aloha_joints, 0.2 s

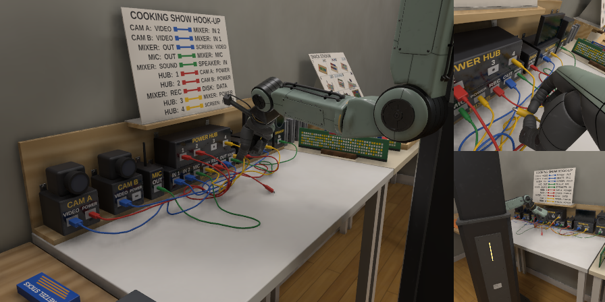R joints 69 -4 101 -22 -62 70, 215 -482 98, 31 -20 -93, -61 -79 -4, 0, tips 23 48 128, 24 71 131, 8 54 75, -13 52 67. Torso joints 821. Base. Camera 624 500 426, -33 -90 -27, -94 35 -1
[1.209, -0.072, 1.755, -0.388, -1.091, 1.230, 0.00, 0.023, 0.048, 0.128, 0.024, 0.071, 0.131, 0.008, 0.054, 0.075, -0.013, 0.052, 0.067, 0.821, 0.000, 0.000, 0.000]

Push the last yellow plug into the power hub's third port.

[1.150, 0.042, 1.662, -0.521, -1.255, 1.452, 0.00, 0.025, 0.064, 0.119, 0.027, 0.055, 0.121, 0.008, 0.054, 0.076, -0.013, 0.052, 0.067, 0.821, 0.000, 0.000, 0.000]
